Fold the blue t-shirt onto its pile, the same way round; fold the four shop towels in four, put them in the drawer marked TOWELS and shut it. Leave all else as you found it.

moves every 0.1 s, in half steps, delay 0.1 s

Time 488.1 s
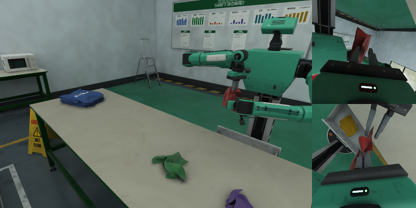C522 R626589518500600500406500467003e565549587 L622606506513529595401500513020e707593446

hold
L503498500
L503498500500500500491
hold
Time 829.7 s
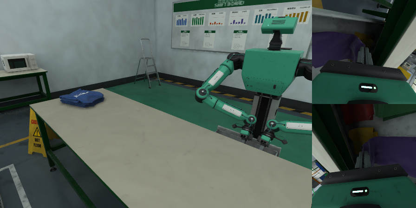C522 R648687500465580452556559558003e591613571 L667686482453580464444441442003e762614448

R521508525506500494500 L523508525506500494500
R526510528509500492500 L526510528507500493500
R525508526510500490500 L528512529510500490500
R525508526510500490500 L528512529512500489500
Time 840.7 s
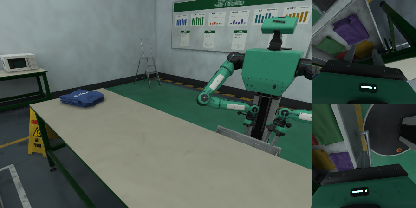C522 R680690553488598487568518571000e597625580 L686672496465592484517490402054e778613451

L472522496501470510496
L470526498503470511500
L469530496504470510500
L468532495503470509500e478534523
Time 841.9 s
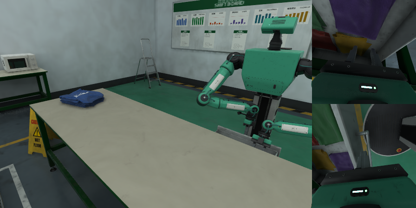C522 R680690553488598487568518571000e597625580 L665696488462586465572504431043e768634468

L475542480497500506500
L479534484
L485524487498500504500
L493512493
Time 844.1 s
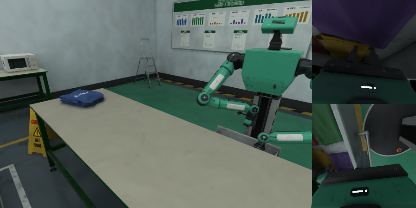C522 R680690553488598487568518571000e597625580 L658709481458583464572507431040e763636470

L501506501507500504494
L500506503506500506500
L497506506503500503490e499498496
L493506510504502502500
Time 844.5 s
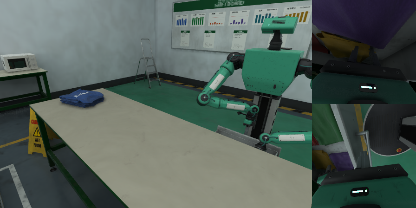C522 R680690553488598487568518571000e597625580 L659709480456583466572510431030e764635469

L491506511506502503490
L490506512504500504490
L494506508503500503495
L493506510
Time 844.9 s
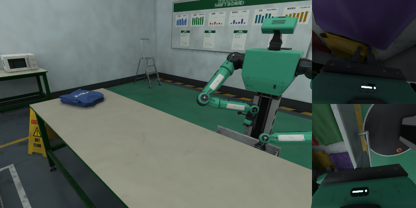C522 R680690553488598487568518571000e597625580 L657709482454583468572513431017e764635469

L494504508501500499493
L494504508
L496504507499500499495
L496504507497500497495
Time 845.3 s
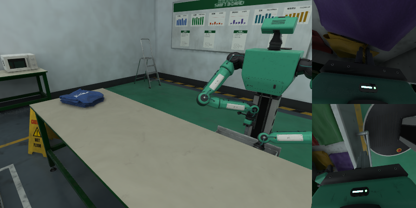C522 R680690553488598487568518571000e597625580 L656709483454583468572513431004e763636470

L497504506
L497504506
hold
hold
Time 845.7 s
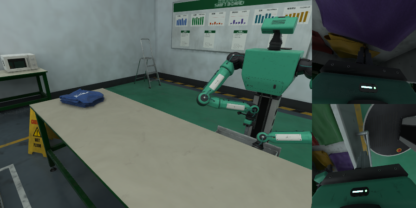C522 R680690553488598487568518571000e597625580 L655709483455583467572511431003e762637470

hold
L500498503499502499500
L500492503496502498500
L500486500493500498500
L500480500492498500500
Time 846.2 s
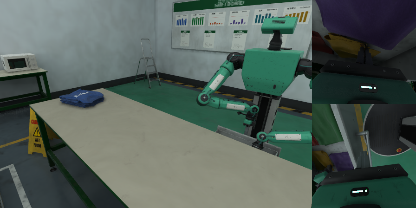C522 R680690553488598487568518571000e597625580 L655708483456582465572509431003e761637470

L500478497490498501500
L502480496487500501500
L500482492487500501500
L500486492489500500500
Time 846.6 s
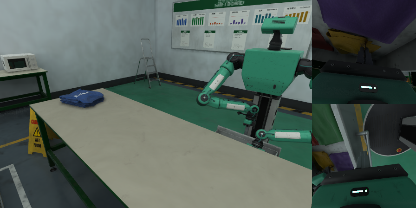C522 R680690553488598487568518571000e597625580 L655704482455579458572504431003e761637471

L500490492490500501500
L500494494493500501500
L500496497
hold
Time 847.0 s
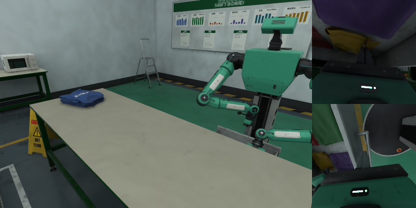C522 R680690553488598487568518571000e597625580 L655702480455577454572500431003e761637471

L500498500
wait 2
L503498497497500500500
L503498492494500500500
L503500489493500501500
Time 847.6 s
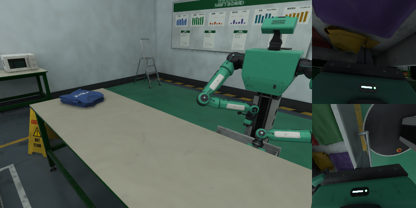C522 R680690553488598487568518571000e597625580 L655702479455575452572499431003e761637471

L502502487491500503500
L502506487490500501500e494500497
L499508490490500501500
L497508491492500500500
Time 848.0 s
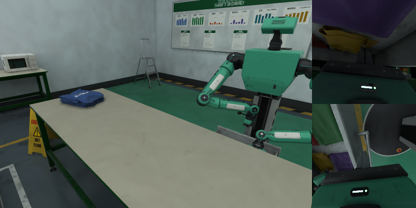C522 R680690553488598487568518571000e597625580 L655704476454572448572495431003e761637471

L500512494494500500500
L501512499494500500500
L501512501496500498500
L500508503
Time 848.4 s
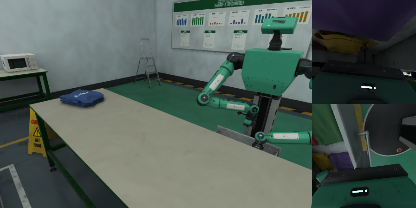C522 R680690553488598487568518571000e597625580 L655707476455570445572492431003e760638472

L499506501499500499500
hold
hold
hold
L506500503501500499500
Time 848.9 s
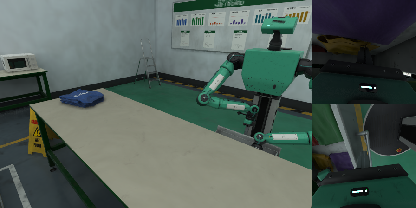C522 R680690553488598487568518571000e597625580 L655707476455570445572492431003e759639473

L508500503503500497511
L510500499500500497500
L510498496497500497519
L512496492
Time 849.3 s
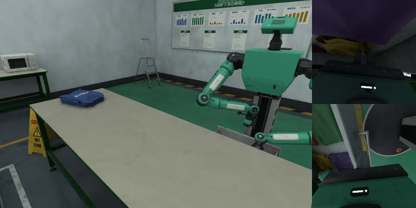C522 R680690553488598487568518571000e597625580 L657708475457571445572490431026e760638472

L513496490
L513498490501500499500
L514498492503500500496
L520496486506500500500e519484482
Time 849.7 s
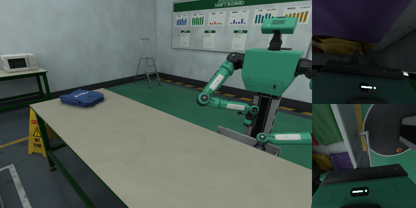C522 R680690553488598487568518571000e597625580 L659707473457572445572491431022e763637471

L526496484507500502500e523478478
L523490486511500503500e527478479
L520484495513500502500
L518476505511500500500
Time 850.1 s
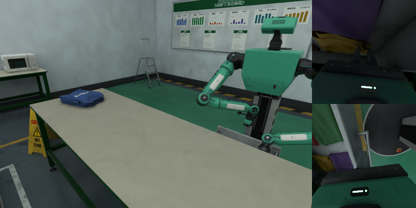C522 R680690553488598487568518571000e597625580 L663706471456575451572497431022e768633467

L524466508511500497503
L522464515510502496500
L515472516509502495504
L511474520507500493500
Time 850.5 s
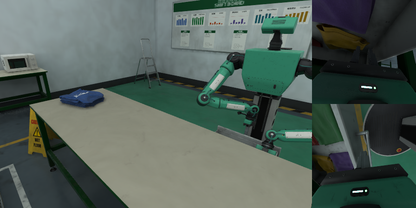C522 R680690553488598487568518571000e597625580 L668699474458580457572501431028e772630464

L511474520504500493500
L511476520504500496500
L509478519504500496500e497492491
L507482519504500496500
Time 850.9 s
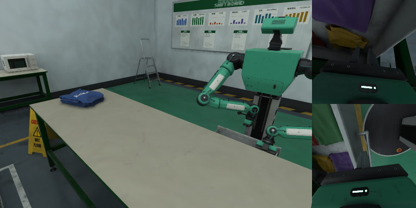C522 R680690553488598487568518571000e597625580 L670694478461583460572500431028e773629463

L504488513503500497503
L503494509
hold
hold
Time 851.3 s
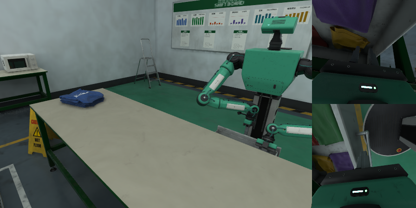C522 R680690553488598487568518571000e597625580 L670693479462584461572501431028e773628463

hold
hold
hold
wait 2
L506484506501500499504
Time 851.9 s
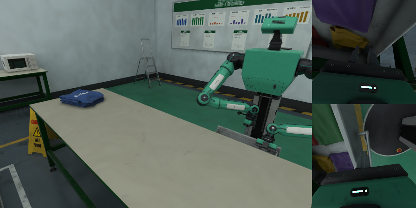C522 R680690553488598487568518571000e597625580 L670693479462584461572501431035e773628463

L512470510504500496514
L519454515506500494500
L526444516506500492510
L532438516506500492500
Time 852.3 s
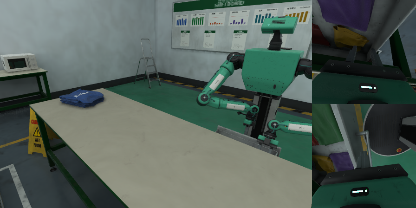C522 R680690553488598487568518571000e597625580 L674684482465587464572500431055e775626461

L535440516509500492510e513476479
L538444517509500492500e513474476
L541444517509500492509
L545446515510500490500
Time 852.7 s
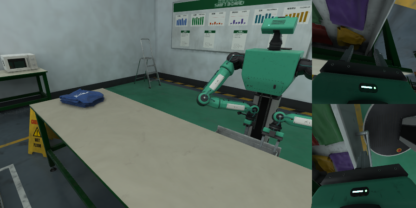C522 R680690553488598487568518571000e597625580 L683671485471591471572501431074e778621457

L548448513509500489508
L546454511507500490500
L541460508507500493504
L534468507506500494500
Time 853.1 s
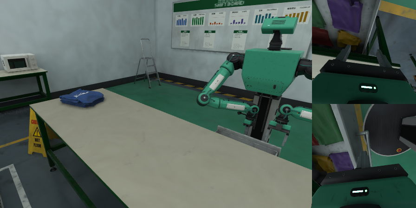C522 R680690553488598487568518571000e597625580 L693661487477594476572501431086e784615454

L525478506504500496500
L514488503
hold
hold
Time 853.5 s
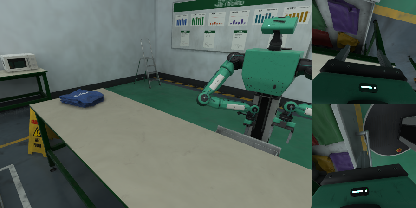C522 R680690553488598487568518571000e597625580 L695659488478595478572501431086e786612453

hold
R493500496497500503500 L500498503
R486502488493500507500
R478504480488500511500
R474504472487500512500
R468504469487500512500
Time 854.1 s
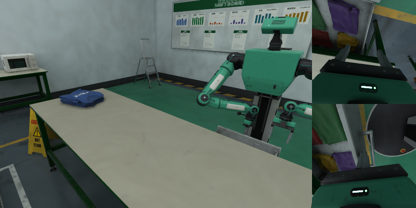C522 R677690550482597482567525570000e597624579 L695659488478595478572501431086e786612453

R461502462485500514500
R460502461487500512500e490482487
R460502461487500512500e491480484
R464502462487500512500
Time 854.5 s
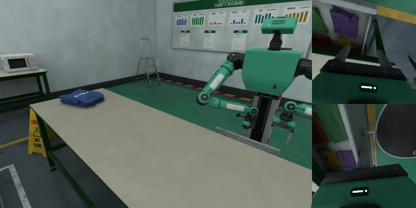C522 R668691541473592472564539566000e595621577 L695659488478595478572501431086e786612453

R466502464488500511500
R464502462488500511500
R464502462488500511500
R464502462488500511500
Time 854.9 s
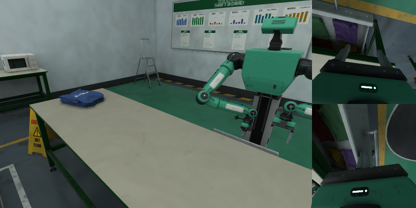C522 R662691535466588466561548563000e594619575 L695659488478595478572501431086e786612453

R463500464487500510500e490484490
R463500464487500510500
R463500464490500510500
R466500464490500510500
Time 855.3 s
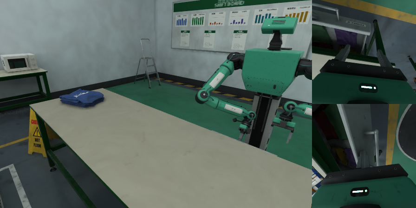C522 R655691527460582458557558559000e592616574 L695659488478595478572501431086e786612453

R466500464490500510500
R466500464490498510500
R466500464491498508500e495484489
R466500464491500508500e495484489
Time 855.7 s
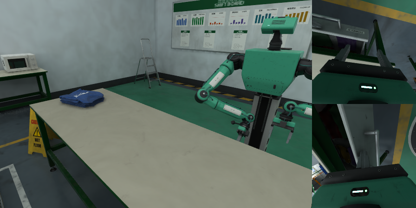C522 R648691520455576453552565555000e591614573 L695659488478595478572501431086e786612453

R466500464491500508500e496488490
R466500464491500508500e496490493
R467500465493500507500e496490493
R470500468494500506500e494488494
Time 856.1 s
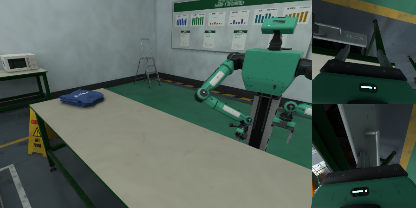C522 R640692511450570449548572550000e590612571 L695659488478595478572501431086e786612453

R472500471496500504500e496490496
R479500478496500501500e496492496
R485500484
R493498493499498501500
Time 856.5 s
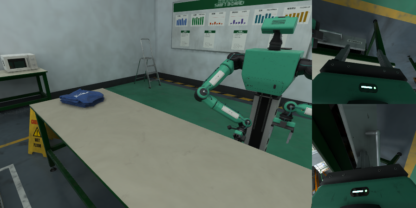C522 R635692506449567447547574548000e590610570 L695659488478595478572501431086e786612453

R497498497
hold
hold
R496498496
R492498491
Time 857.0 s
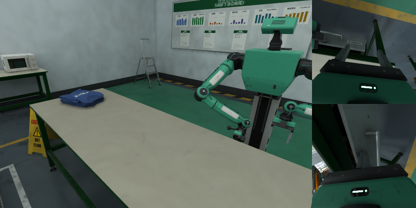C522 R635692506449567447546574549000e589610570 L695659488478595478572501431086e786612453

R489498488
R490498490
R492498491
R494498494
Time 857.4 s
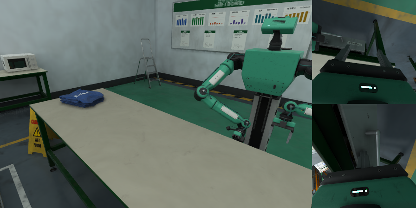C522 R632692503449567446546574548000e589609570 L695659488478595478572501431086e786612453

R497500500
hold
hold
hold
R497498500
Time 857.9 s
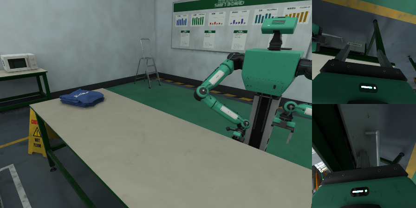C522 R632692503449567446546574549000e589609570 L695659488478595478572501431086e786612453

R496498498
hold
hold
R493498496
R492498494
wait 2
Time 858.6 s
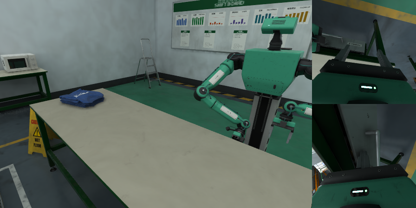C522 R632692503449567447546574549000e589609570 L695659488478595478572501431086e786612453

R503496503500502500500
R514492515501500499510
R526486530506500494508e497496503
R531480542509500492512e491492505
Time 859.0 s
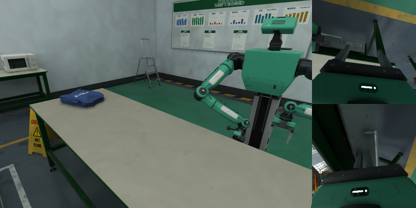C522 R635690507451570449549571551006e588609570 L695659488478595478572501431086e786612453

R527468546510500490500e484488512
R517460547513500488524e475480518
R509454547515500486500e468470522
R504452548515500486513e467468526
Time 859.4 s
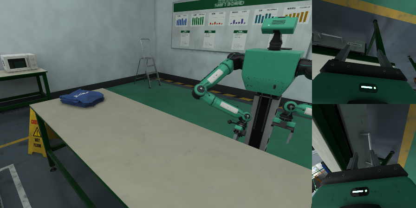C522 R639681517458579456554561558048e584605574 L695659488478595478572501431086e786612453

R502452548515500486500e467466526
R502454545513502485510e468466527
R499454545515502486500
R495456547513500488511
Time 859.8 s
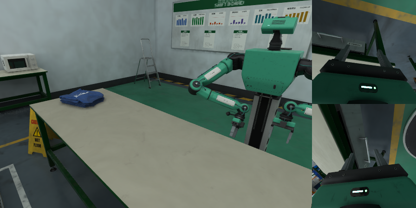C522 R639671526466587465561549563071e577598580 L695659488478595478572501431086e786612453

R492456546513500488500
R489456546515500486508
R488460542515500486500
R489464538512500489505
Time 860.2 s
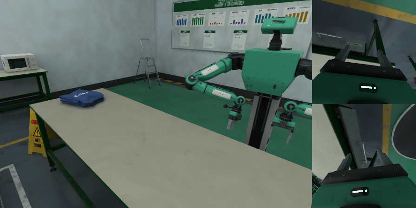C522 R636663536475593474564536567085e570590589 L695659488478595478572501431086e786612453

R491472531509500492500
R492478521506500494500
R495488513504500496500e496482507
hold
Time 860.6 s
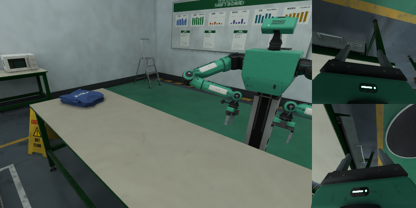C522 R635659540479595478566531569085e567585594 L695659488478595478572501431086e786612453

hold
hold
E491496
E468486
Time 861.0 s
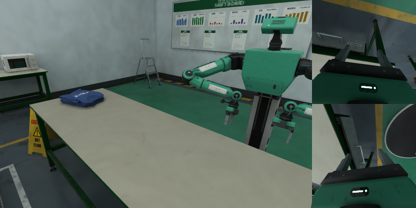C522 R635659540479595478566531569085e567584594 L695659488478595478572501431086e786612453

E438472
E416463
E413461
E433471
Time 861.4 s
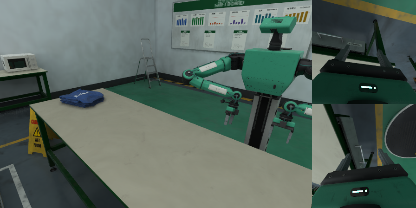C522 R635659539479595478566531569085e567584594 L695659488478595478572501431086e786612453

hold
hold
hold
hold
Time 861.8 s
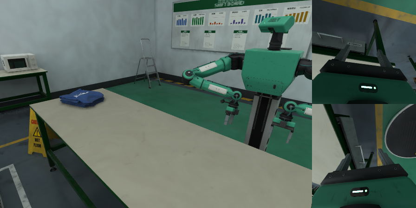C522 R635659539479595478566531569085e567584594 L695659488478595478572501431086e786612453

hold
hold
hold
hold
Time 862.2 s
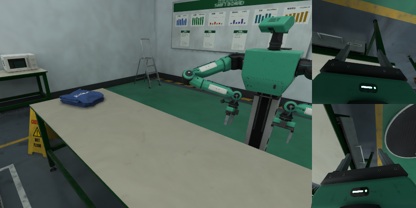C522 R635659539479595478566531569085e567584594 L695659488478595478572501431086e786612453

hold
hold
hold
hold
